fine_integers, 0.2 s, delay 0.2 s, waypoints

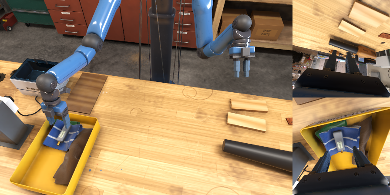R 751 -374 997, 23 -3 -97, 9 100 -1, 70. L 461 423 1114, 70 12 -71, -17 98 0, 30. Camera 1181 131 1799, -61 -13 -78, -16 99 -4
75141,-37431,99694,1329,29009,-324,7011,46141,42263,111443,-2067,23469,817,3021

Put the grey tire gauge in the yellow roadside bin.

73989,-36353,104411,1449,28907,-368,8623,46127,42275,111443,-2090,23531,903,3021
